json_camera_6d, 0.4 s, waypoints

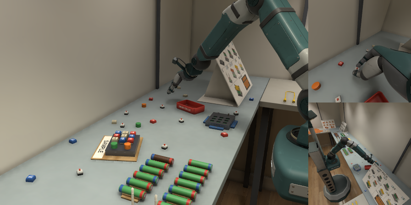R 71 -55 1334, -57 75 33, 13 -31 94, 3, tips 16 34 124, 16 60 125, 7 43 70. Base. Camera 426, 1 -95 -31
{"arm": {"position": [0.071, -0.055, 1.334], "rotation": [-0.808, -0.584, -0.080, 0.133, -0.313, 0.940], "gripper": 0.003, "thumb": [0.016, 0.034, 0.124], "index": [0.016, 0.060, 0.125], "middle": [0.007, 0.043, 0.070]}, "base": [0.000, 0.000, 0.000]}

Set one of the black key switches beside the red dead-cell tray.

{"arm": {"position": [0.084, -0.006, 1.207], "rotation": [-0.817, -0.555, -0.153, 0.031, -0.308, 0.951], "gripper": 0.000, "thumb": [0.016, 0.036, 0.123], "index": [0.016, 0.059, 0.125], "middle": [0.007, 0.043, 0.070]}, "base": [0.000, 0.000, 0.000]}
